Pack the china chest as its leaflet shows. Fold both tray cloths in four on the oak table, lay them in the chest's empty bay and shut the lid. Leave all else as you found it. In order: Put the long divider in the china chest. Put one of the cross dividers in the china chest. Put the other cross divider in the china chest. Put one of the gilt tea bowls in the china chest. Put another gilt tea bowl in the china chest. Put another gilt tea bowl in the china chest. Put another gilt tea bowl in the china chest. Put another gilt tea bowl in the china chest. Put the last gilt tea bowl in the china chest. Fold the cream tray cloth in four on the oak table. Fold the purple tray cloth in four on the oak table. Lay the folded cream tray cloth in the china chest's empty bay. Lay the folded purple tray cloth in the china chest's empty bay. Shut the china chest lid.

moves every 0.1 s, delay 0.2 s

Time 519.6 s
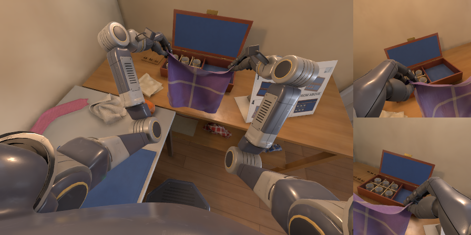C560 R558592359462585537528472592000t515543625i527548625m507550626r490543556l478542551e557620274 L493592379550586511472528408000t515445619i526444626m504454621r490457556l478459551e475610298 E509559

hold
hold
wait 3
R499501499 L500500498
R500502499 L500502498499500501500
R500505499 L499505498
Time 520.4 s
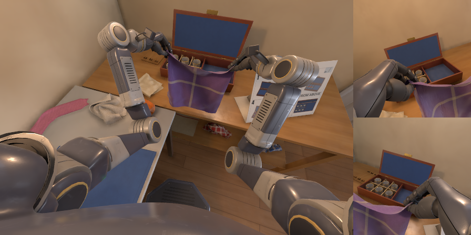C560 R558592359462585537528472592000t515543625i527548625m507550626r490543556l478542551e557620274 L493592379550586511472528408000t515445619i526444626m504454621r490457556l478459551e475610298 E509559

R501507500499500500500 L499507499
R500509500 L499508499
R501509501 L500509499499500500500
R501509502 L500509500
R502508504499500500500 L500508502
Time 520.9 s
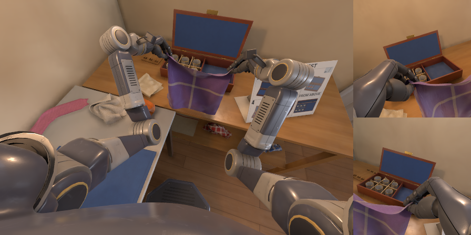C560 R558596360462585536528473592000t515543625i527548625m507550626r490543556l478542551e557622273 L492596379549587510472527408000t515445619i526444626m504454621r490457556l478459551e475611297 E509559

R502507506 L501507505
R503505507 L502506507499500500500
R503504509 L503504509
R503504509500500501500 L503504509
R503504509 L503504509
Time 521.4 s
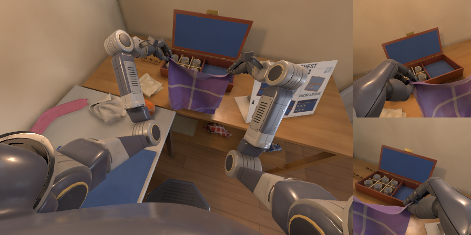C560 R559600363462586535528474592000t515543625i527548625m507550626r490543556l478542551e557622272 L493601382549587509472525407000t515445619i526444626m504454621r490457556l478459551e474612296 E509559

R503503510499500500500 L503503510
R503504510 L503504510500500501500
R503506510 L503506510499500501500
R503506510499500499500 L503507510
R503507510499501498500 L503507510500500501500
